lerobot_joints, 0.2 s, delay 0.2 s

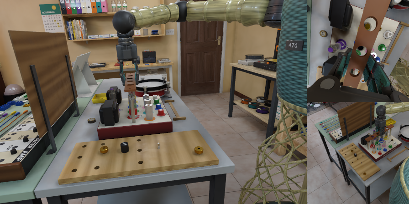R joints 102 57 74 111 -86 -83 -37, 690 -277 187, -1 0 -100, -100 -1 1, 41. Torso joints 679. Base. Camera 658 527 361, -7 -94 -33, -99 10 -6
{"j1.pos": 101.9, "j2.pos": 56.6, "j3.pos": 74.0, "j4.pos": 111.3, "j5.pos": -85.6, "j6.pos": -82.6, "j7.pos": -37.3, "grip.pos": 36, "t1.pos": 678.9, "forward.pos": 0.0, "left.pos": 0.0, "turn_left.pos": 0.0}

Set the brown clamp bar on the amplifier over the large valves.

{"j1.pos": 100.4, "j2.pos": 56.8, "j3.pos": 74.9, "j4.pos": 111.3, "j5.pos": -86.5, "j6.pos": -82.6, "j7.pos": -37.3, "grip.pos": 27, "t1.pos": 681.0, "forward.pos": 0.0, "left.pos": 0.0, "turn_left.pos": 0.0}
